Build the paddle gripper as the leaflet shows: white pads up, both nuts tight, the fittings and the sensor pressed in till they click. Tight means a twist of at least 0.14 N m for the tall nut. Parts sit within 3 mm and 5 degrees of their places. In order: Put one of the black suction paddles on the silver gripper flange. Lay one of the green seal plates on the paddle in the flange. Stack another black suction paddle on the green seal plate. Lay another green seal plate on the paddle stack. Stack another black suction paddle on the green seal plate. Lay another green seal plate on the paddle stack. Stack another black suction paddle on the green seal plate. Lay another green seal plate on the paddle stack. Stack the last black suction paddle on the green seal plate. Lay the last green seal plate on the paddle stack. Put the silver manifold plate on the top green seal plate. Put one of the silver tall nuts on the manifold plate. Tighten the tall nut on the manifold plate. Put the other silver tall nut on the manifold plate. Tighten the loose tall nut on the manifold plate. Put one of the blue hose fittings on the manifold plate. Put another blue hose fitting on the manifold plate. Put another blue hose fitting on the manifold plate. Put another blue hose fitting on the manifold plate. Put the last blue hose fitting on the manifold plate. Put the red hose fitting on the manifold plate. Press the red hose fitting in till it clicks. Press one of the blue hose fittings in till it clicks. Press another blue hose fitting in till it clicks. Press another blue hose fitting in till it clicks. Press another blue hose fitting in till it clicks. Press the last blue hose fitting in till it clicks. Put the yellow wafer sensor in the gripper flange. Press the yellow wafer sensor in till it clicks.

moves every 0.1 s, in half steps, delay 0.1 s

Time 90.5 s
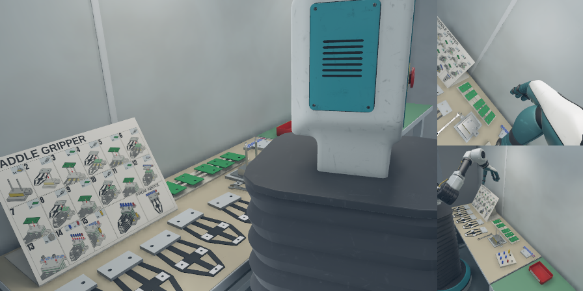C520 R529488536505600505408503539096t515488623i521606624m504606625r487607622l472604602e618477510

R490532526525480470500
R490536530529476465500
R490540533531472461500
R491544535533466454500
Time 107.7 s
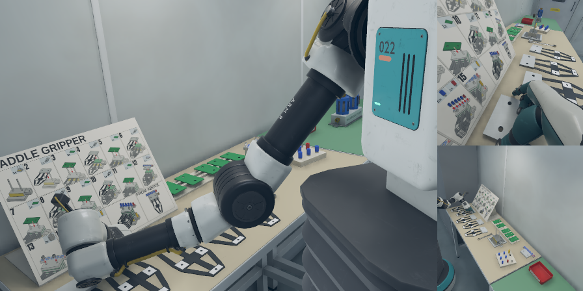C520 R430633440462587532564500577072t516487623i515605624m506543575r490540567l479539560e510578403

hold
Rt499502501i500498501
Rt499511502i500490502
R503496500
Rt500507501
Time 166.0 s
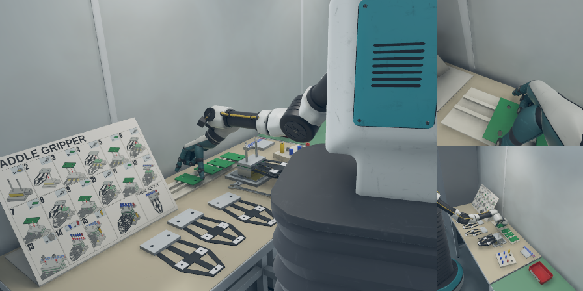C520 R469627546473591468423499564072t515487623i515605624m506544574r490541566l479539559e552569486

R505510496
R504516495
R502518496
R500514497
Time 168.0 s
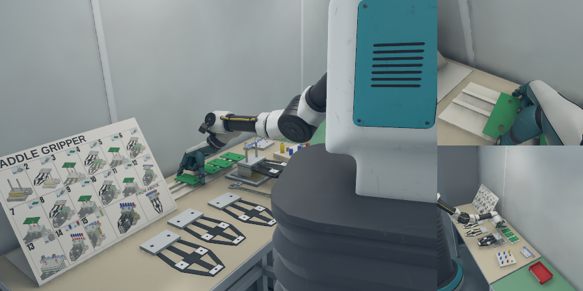C520 R470632545473591468423500564065t515492624i515601625m506544574r490541566l479539559e551569485

Rt500500501i500501500
Rt500506503i500497501m500500499r500500499l500500499
Rt500512504i500493502m500500497r500500497l501500497
Rt500513502i500489502
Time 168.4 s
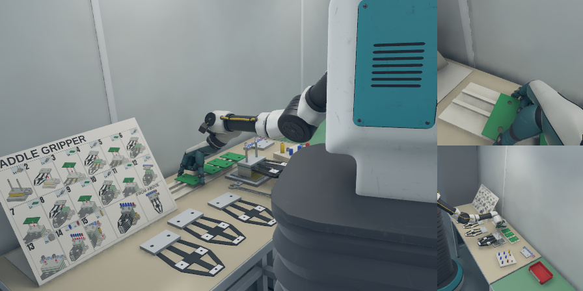C520 R469632545473591468423499564063t515494625i515599626m506544574r490541566l479539559e551569485

Rm500500497r500500497l501501497
Rm500500497r500500497l501500498
Rm500500497l500500498
Rm500500497r500500497l500500498
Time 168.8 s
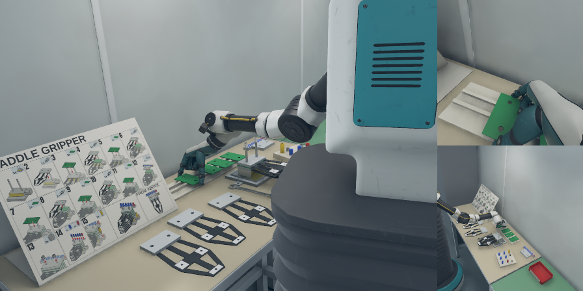C520 R470632545473591468423500564060t515496625i515598626m506544569r490540562l479539555e551569485

hold
R502494496m500500497r500500497l500501498
R503480498
R507464500502504499500i501489502m500500497r499501498l500501498
R520446503502512496500
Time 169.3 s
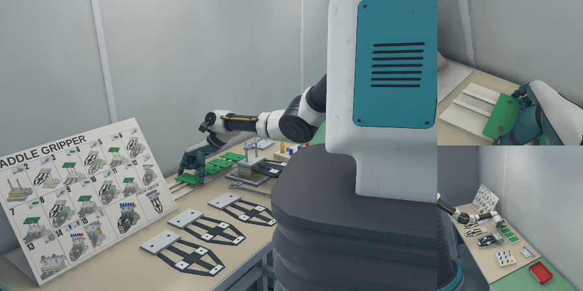C520 R470630546473591468423499564060t515496625i515598626m506544565r491540558l479540552e552569485

R532438503502524496500
R545436506504534495500i500490502m500501499r500501499l500501499
R554440504504542495500
R559444505502548496500
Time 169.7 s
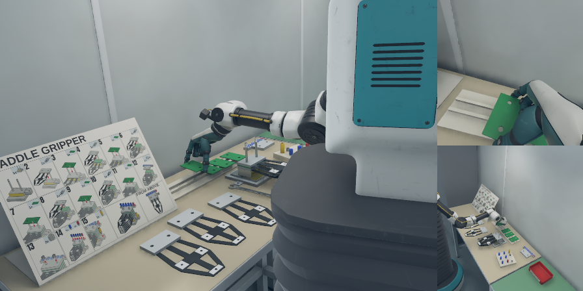C520 R476620547471592475435500576060t515496625i515598626m506544563r490542557l478541551e563573485

R564446504502554496500t500510502m500501499r500501499
R566448504500558497500
R569448505502560499500
R575448505501564502500
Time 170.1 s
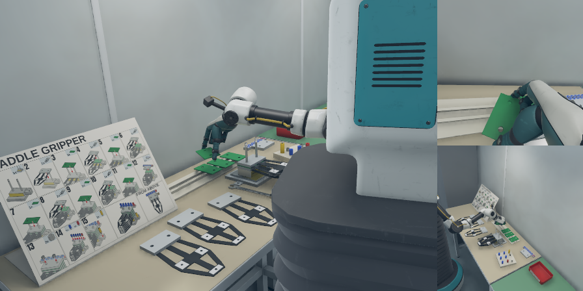C520 R489610549466593488467500594061t515496625i515598626m506545562r490542556l478542551e578574485

R579450505501568504500
R585452505498572507500
R588456506497572510500
R588464506497572512500
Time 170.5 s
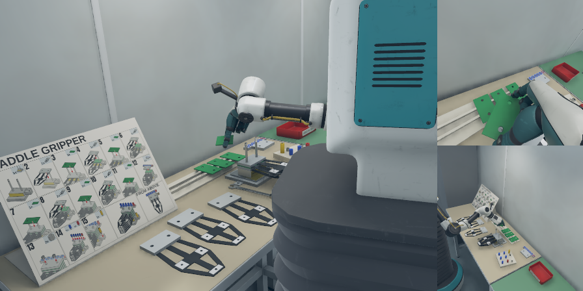C520 R504600551461592505512500599061t515496625i515598626m506545562r490542556l478542550e591570488

R585474505497572512500
R575492505495566514500
R564508504497556512500
R542522503497536510500
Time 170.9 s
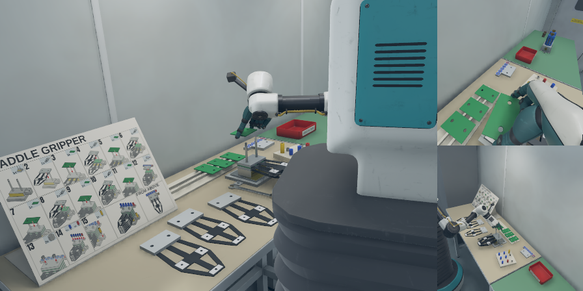C520 R519596553458588522554505584061t515496625i515598626m506545562r490542556l478542550e601560493

R521528501498518504500
R506520498498506501500
hold
hold
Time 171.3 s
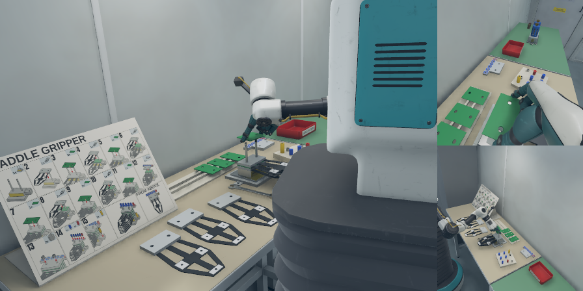C520 R524601554458587527564508577061t515496625i515598626m506545562r490542556l478542550e603561491

R499498498
hold
hold
Rt501511502
R494498499
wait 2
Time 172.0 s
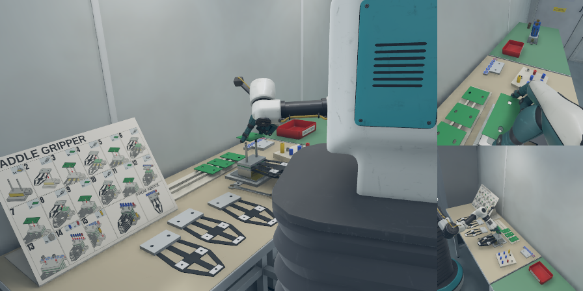C520 R523601554458587527564508576061t515496625i515598626m506545562r490542556l478542550e603562491

hold
R499498498
R499500498502502499500
R499502496504502499500
R499504496
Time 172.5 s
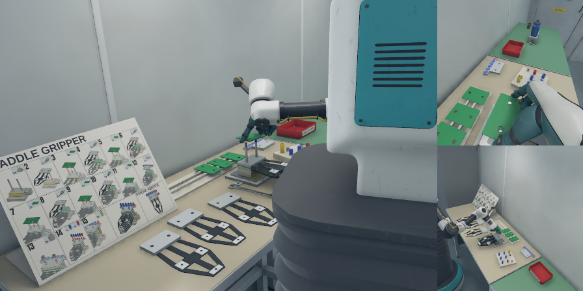C520 R523602554458587527564507576061t515496625i515598626m506545562r490542556l478542550e602563490

R499506496
R499508498
R499510498
R499510498
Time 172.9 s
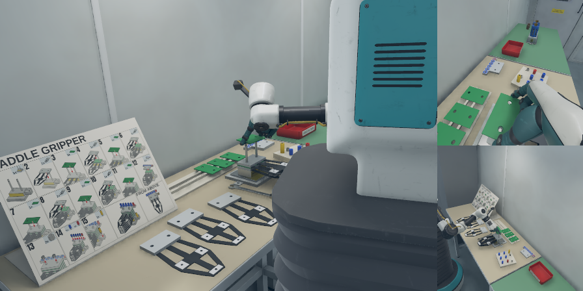C520 R524603553459586528565506576061t515496625i515598626m506545562r490542556l478542550e601566488

R499508498
R500508497
R500508497
R500510497
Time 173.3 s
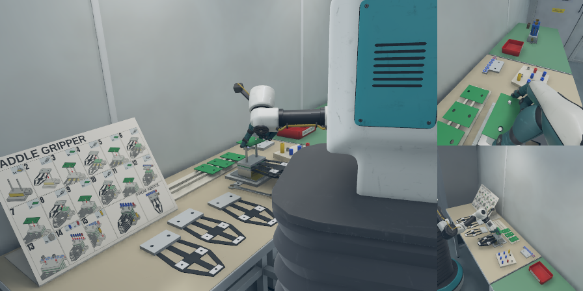C520 R524606553459586528565506576061t515496625i515598626m506545562r490542556l478542550e600567487

R499510498
R499510498
R499508498
R499504498
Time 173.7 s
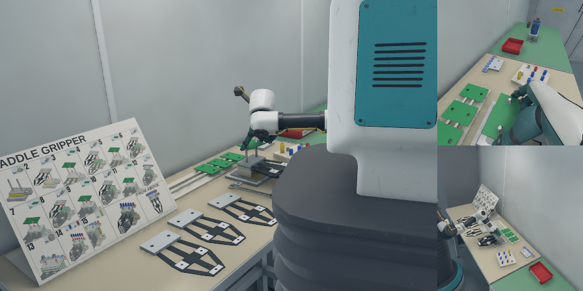C520 R524608553459586528565506576061t516496625i515598626m506545562r490542556l478542550e600569485

R499500498
hold
hold
R497514500500500490500
R494532499502500483500
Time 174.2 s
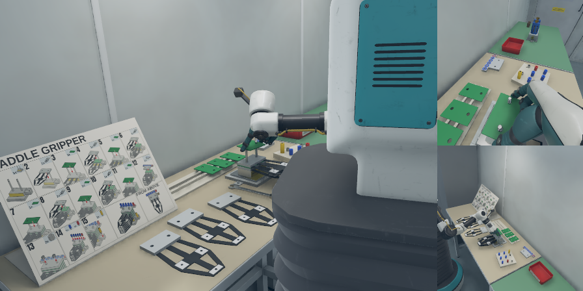C520 R524609553458586528565506576061t516496625i515598626m506545562r490542556l478542550e600570484

R493548498502502483500
R495550496501502489500
R498542497501500494500
R500528497
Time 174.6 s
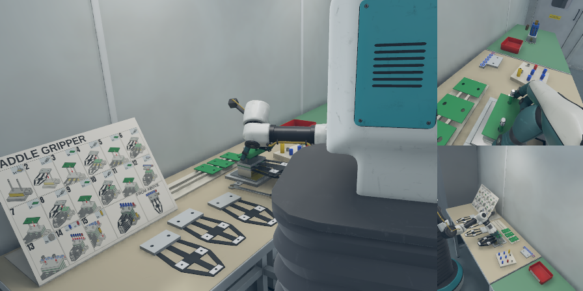C520 R523617554467590529565499576061t515496625i515597626m506545562r490542556l478542550e591578478

R499512498
hold
hold
R499496498t500509501i500492501
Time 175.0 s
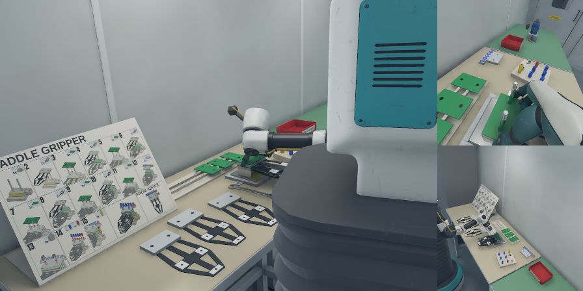C520 R523621553468590529565499576061t516495625i515597626m506545562r490542556l478542550e590580476

Rt500503501i500497501
R499494498t500499500i500501500
R499490498t500497499i500503499
R500474497t500497499
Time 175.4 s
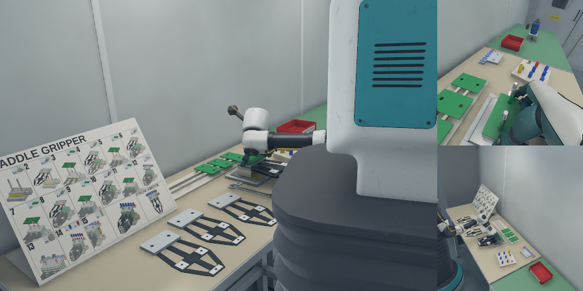C520 R523621553468590529565499576063t516494625i515599626m506545562r490542556l478542550e590580476

R500454497
R499426498i500504499m500500501r500500501l500500501
R498410497500502500500t500498499i500507498m500499505r500500503l500499503
R493410478500508500500t500497499i500507498m500499506r500499504l501497504
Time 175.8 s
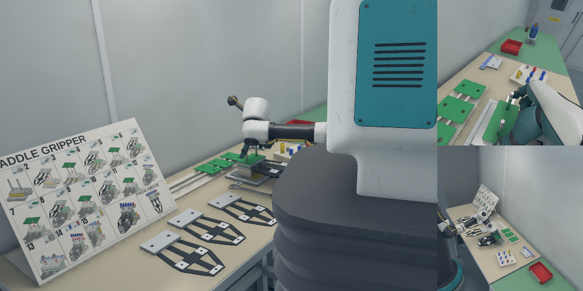C520 R523611553468590530565498576066t515491624i515599626m506545563r490542556l478542551e592577479

R486432453501516502500m500500506r500498507l500499504
R469478428502526503500i500502499m500500506r500499504l500499503
R456526413502532503500t500499500m500499505r500500503l500500502
R443562413501534504500t500499500m500499504r500500502
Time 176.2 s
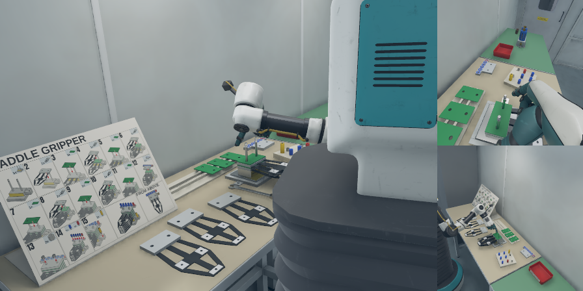C520 R520601544470589534574499567070t515489623i515603625m506544571r490541563l478539556e588578478

R435578419501534504500i500504499l501500502
R429584428502532503500r500500502
R429584434504528502500r500500502
R436576440504524502500l500500502
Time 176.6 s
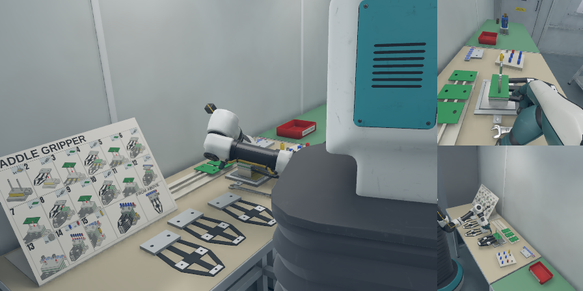C520 R508617529477588541587500549071t515488623i515604624m506544574r490541565l479539558e565590457

R445566449504520502500
R458548462503516500500
R472530474501510502500
R487514487
